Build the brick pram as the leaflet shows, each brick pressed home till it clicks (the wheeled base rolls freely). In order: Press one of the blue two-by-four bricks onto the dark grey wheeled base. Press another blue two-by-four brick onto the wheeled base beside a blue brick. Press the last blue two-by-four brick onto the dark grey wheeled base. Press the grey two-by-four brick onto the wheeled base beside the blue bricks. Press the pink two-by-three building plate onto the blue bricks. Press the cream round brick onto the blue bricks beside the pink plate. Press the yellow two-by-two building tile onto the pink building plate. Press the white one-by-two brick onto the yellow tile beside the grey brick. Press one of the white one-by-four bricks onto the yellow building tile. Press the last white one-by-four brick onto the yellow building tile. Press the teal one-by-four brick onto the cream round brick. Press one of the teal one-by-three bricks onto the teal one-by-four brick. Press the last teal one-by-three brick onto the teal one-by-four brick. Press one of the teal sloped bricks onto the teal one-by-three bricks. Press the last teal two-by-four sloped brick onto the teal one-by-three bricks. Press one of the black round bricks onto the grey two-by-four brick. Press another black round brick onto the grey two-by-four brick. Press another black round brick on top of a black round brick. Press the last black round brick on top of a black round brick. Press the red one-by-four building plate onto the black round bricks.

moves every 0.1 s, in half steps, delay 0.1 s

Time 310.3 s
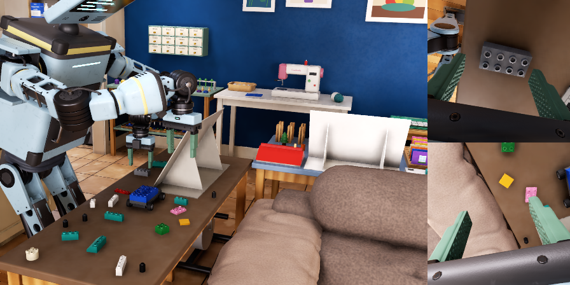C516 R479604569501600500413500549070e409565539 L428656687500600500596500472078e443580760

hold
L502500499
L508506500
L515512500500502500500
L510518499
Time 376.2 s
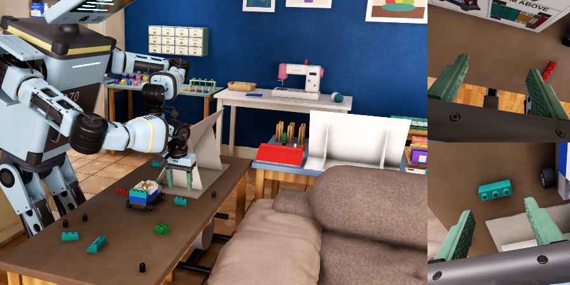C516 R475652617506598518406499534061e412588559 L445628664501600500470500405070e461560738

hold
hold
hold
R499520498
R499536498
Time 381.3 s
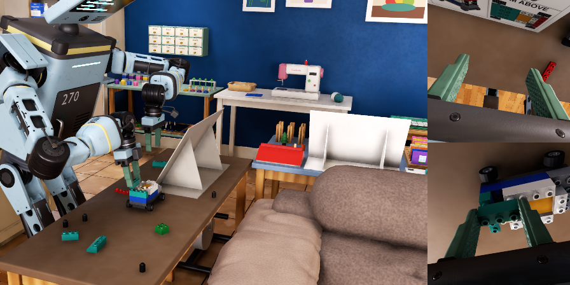C516 R435644606519598495528500596046e388601541 L445628664501600500470500405070e461560738

R500510500
R502512499
R499518498
R499520498498502501500
hold
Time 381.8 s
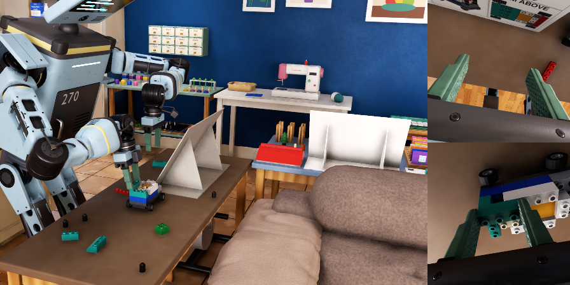C516 R435646606519598494529500596046e387601541 L445628664501600500470500405070e461560738

hold
hold
hold
R499506498
R499500498501500502510
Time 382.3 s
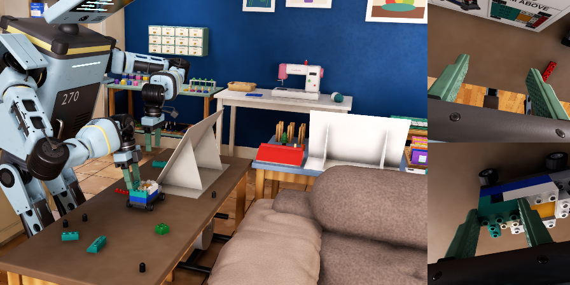C516 R435646606520598494529500596046e387602542 L445628664500600500470500405070e461560738

R499500498501500502508
hold
R500498500
R500496500
R500480500e511490496
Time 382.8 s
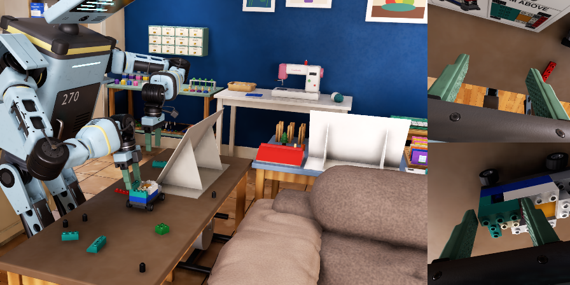C516 R435645606519598494529500596054e387602542 L445628664501600500470500405070e461560738

R499462496e512482492
R487456479501494502500
R474462458501488504475
R460488437500484508500
R454512424500482508500
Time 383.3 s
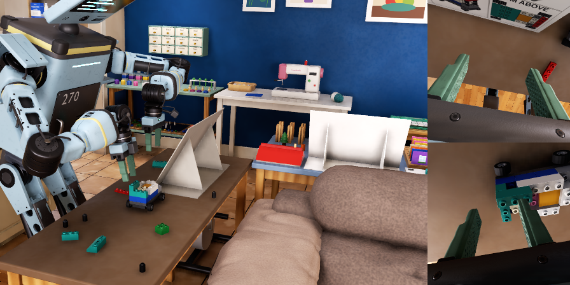C516 R431636599517598496523500597039e386597536 L445628664501600500470500405070e461560738

R453524420502482508500
R451526421502482508500
R450526419500482508500
R452526419500482506500
R452526419500482506500e424448458
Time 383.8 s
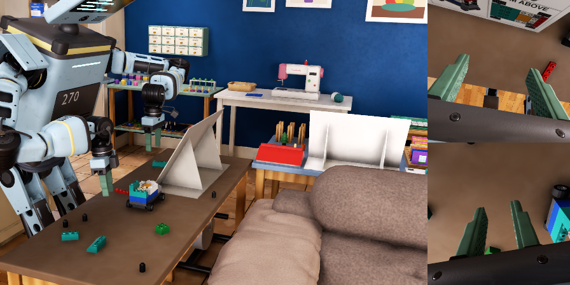C516 R417644575510599500504500600029e360585517 L445628664501600500470500405070e461560738

R451524421500482508500e429444465
R452524419499484509500
R452524419498484507500
R453526422500482506500
R457522429500484506500
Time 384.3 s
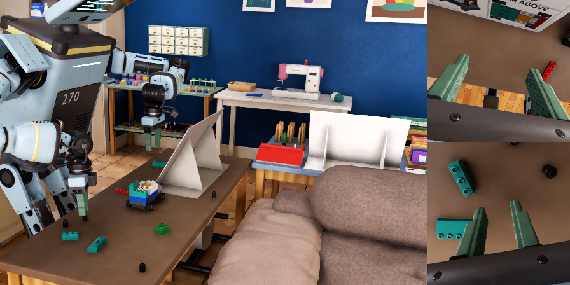C516 R404651553503600501487500599029e341571510 L445628664501600500470500405070e461560738

R470524449498488507500
R482526468499492504500
R491518484499496502500
hold
hold
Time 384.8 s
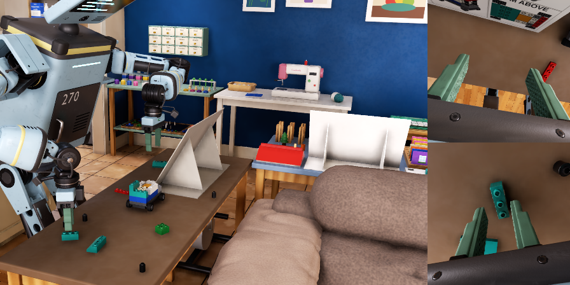C516 R399655545500600500480500598029e337568510 L445628664501600500470500405070e461560738

hold
R501518504
R502534506500498500500
R501536504
R500528500
R498518499
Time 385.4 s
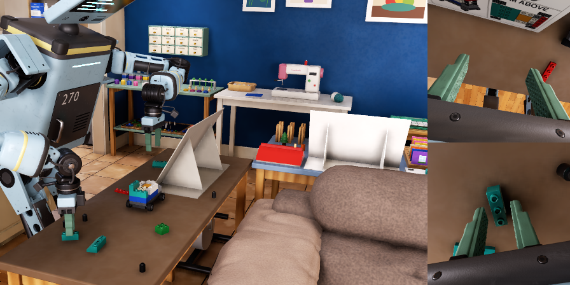C516 R399662546500600500479500598029e339572511 L445628664501600500470500405070e461560738

R500510500
hold
hold
R500500500500500500471
hold
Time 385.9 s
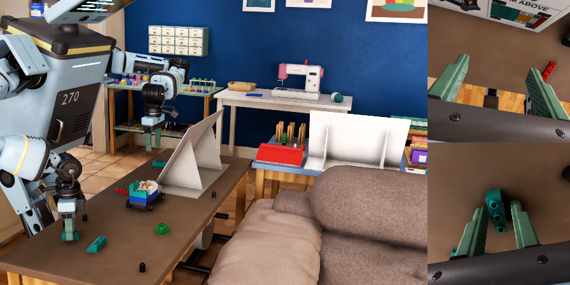C516 R399664546500600500479500598028e339573511 L445628664501600500470500405070e461560738

hold
hold
R500496500
R504480505500496500500
R513462515500490500500
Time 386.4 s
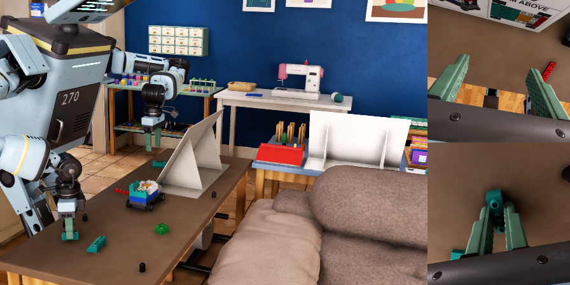C516 R399663546500600500479500598014e339573511 L445628664501600500470500405070e461560738

R533460538500478500500
R550466560500468500500
R559470570500464500500e571536512
R562468573500462500500e581532517
R562468573500462500500
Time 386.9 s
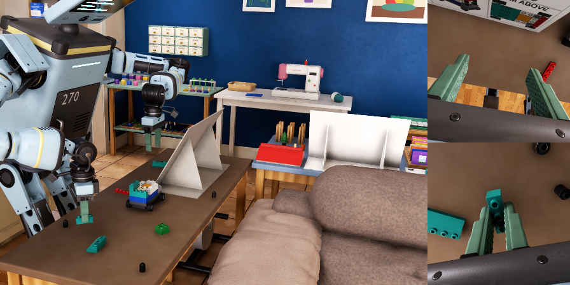C516 R410653559500600500454500589014e354579513 L445628664500600500470500405070e461560738

R562468571500464500500
R560470572500464500500
R562468573500462500500
R562468573500462500500
R562468571500462500500
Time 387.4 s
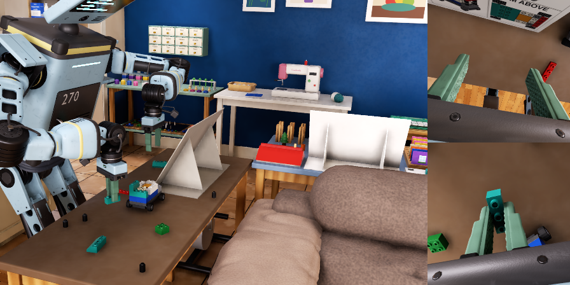C516 R427644579500600500426500567014e378586523 L445628664501600500470500405070e461560738

R560468572500462500500
R560470572500464500500e583490552
R559480570502464499500
R557494564502466499500
R536520541500476500500
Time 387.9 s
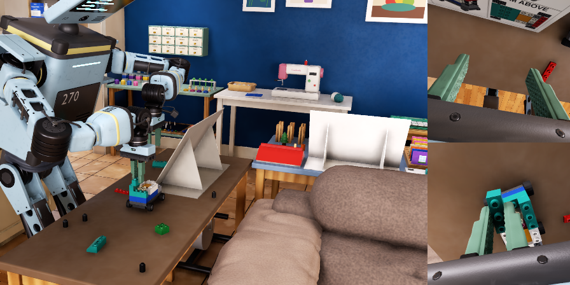C516 R442637597500600500408500540014e396585535 L445628664501600500470500405070e461560738

R515538516499488498500
R503530503
R498510501500498500500
R500500500
hold
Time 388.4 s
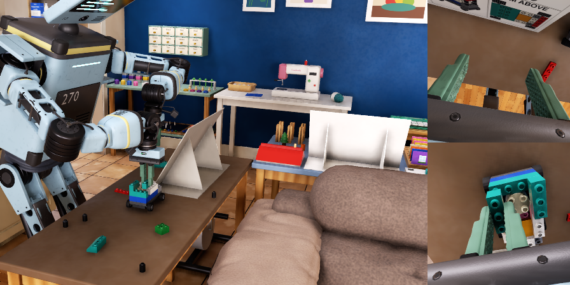C516 R447642603500600500404500528014e400587541 L445628664501600500470500405070e461560738

hold
R500504500500502500500
R500508500
R499510498
R499508498
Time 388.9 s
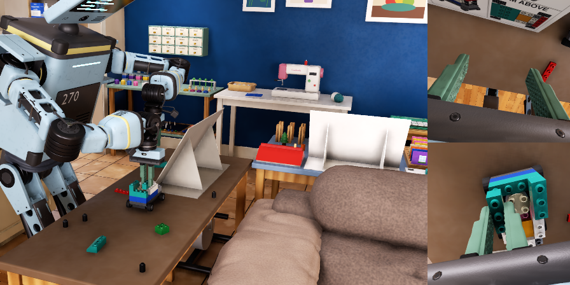C516 R447643603500600500404500529014e400587541 L445628664501600500470500405070e461560738

R500508500
R500510500
R500512500
R499516498
R500514500
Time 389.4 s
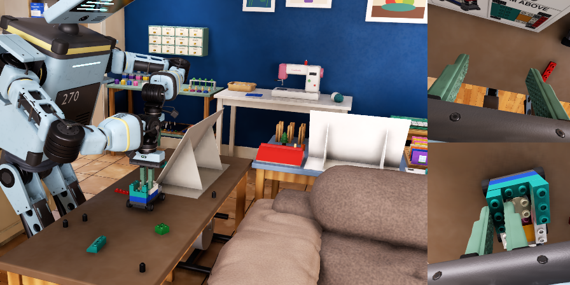C516 R447646603500600500404500529014e400588541 L445628664501600500470500405070e461560738

hold
hold
hold
hold
R499504496
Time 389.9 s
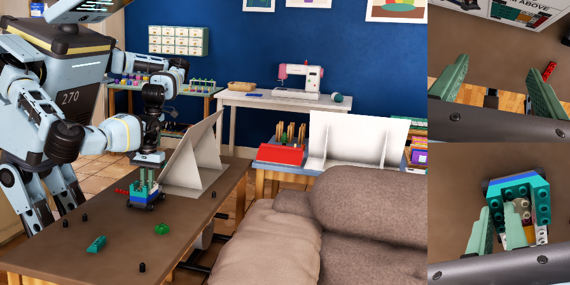C516 R447646603500600500404500529014e400588542 L445628664501600500470500405070e461560738

R499500496500500500510
R499500498500500500508
hold
hold
R500494500 L501500502
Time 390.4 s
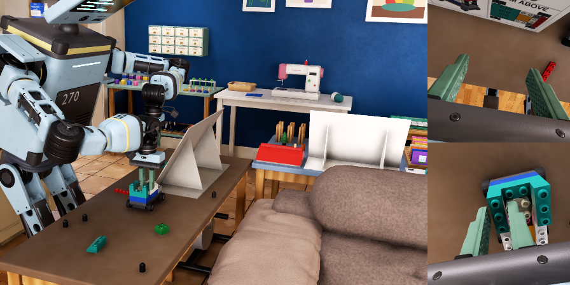C516 R447646603500600500404500529022e399588541 L445628664501600500470500405070e461560738

R500476500 L499496511501488502500
R500458494 L498494521501476502500
R505452467 L499504530500468500500
R508460437 L500514534500464500500
R512482410 L500518534500464500500
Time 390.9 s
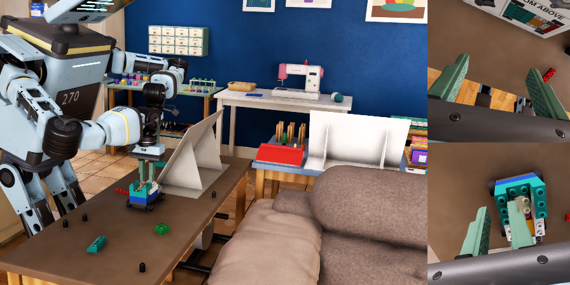C516 R448637598500600500404500529022e399585539 L445628669500600500489500401070e459560743

R513504398 L500520534500464500500
R513512393 L498520534500464500500
R514514395e460480460 L498520534500464500500
R514512397 L498518534500464500500
R512512404 L499518536502464499507e480502531
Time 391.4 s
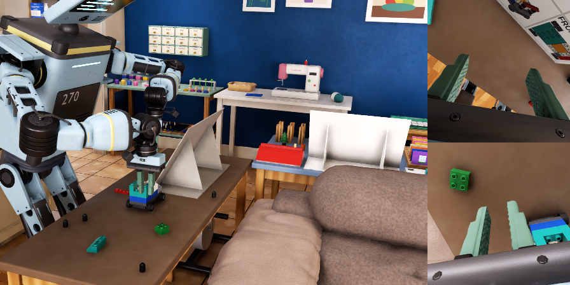C516 R452639567500600500404500529022e387578525 L444634680500600500527500404070e452564755

R509510422 L500518535502464499500e480500529
R507508441 L500520534500464500500e476502532
R505504469 L498520534500464500500
R501502491 L498518534500464500500
L498518534500464500500
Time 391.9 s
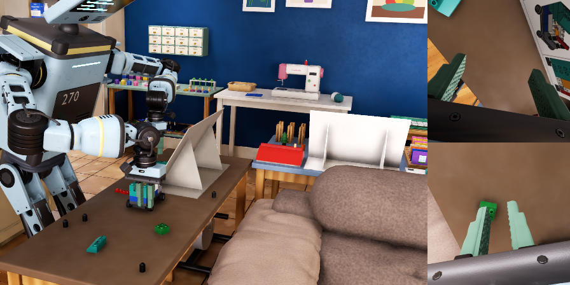C516 R454641554500600500404500529022e383577522 L444639689500600500558500419077e446565764

L498518534500464500500
L500520534500464500500
L500520535500464500500
L500518535500464500500
L498518534501462502500
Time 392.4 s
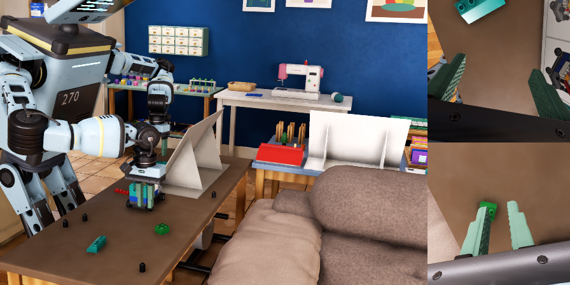C516 R454641554500600500404500529022e383577522 L444645699500600500583500444077e438565772

L498520534501464502500
L500518534500464500500
L500518534500464500500
L498518534500464500500
L498518534500464500500
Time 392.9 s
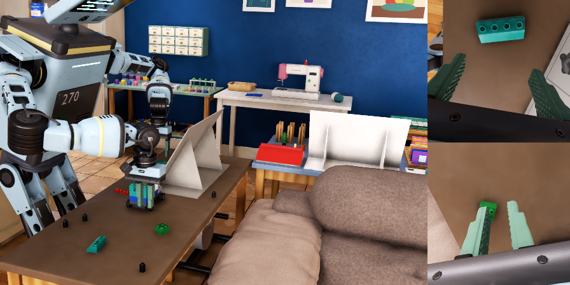C516 R454641554500600500404500529022e383577522 L443650708500600500597500476077e431564778

L500520534502464499500
L500524527502468499500
L500526519500472500500
L499518509500484500500
hold
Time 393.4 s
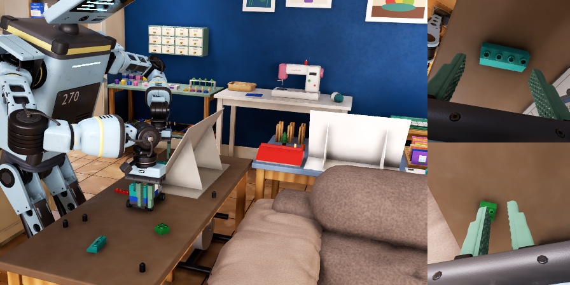C516 R454641554500600500404500529022e383577522 L443656715500600500600500503077e427564780

L500500500500500500500
hold
L502500499
L508506498
L513512496
L510518499
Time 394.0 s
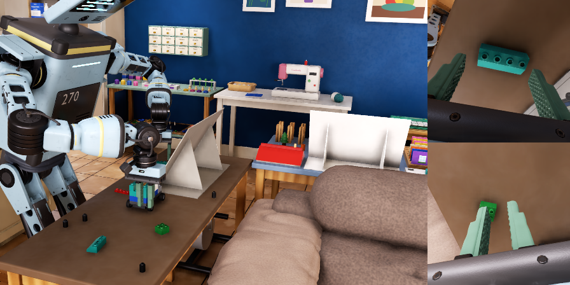C516 R454641554500600500404500529022e383577522 L445657714500600500600500503077e428565779

L504520501
L500522500e510504493
L498522501
L500516500
L500510500
